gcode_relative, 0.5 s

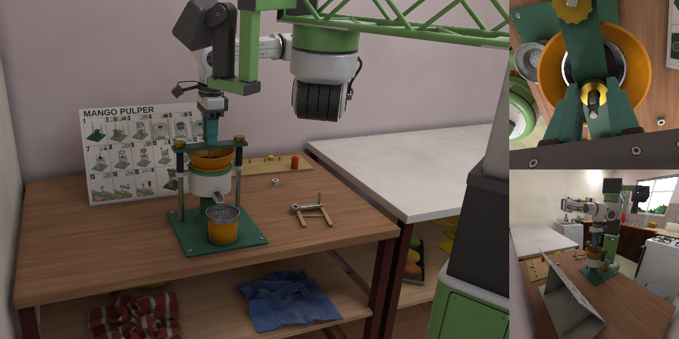R 666 -11 257, 0 1 -100, 86 -52 0, 29. Base. Camera -175 910 703, 55 -74 -40, -79 -61 4

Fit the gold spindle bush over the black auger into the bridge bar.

G91 G1 X-0.3 Y-0.2 Z-5.9 A0.0 B0.0 C0.0 S43.6
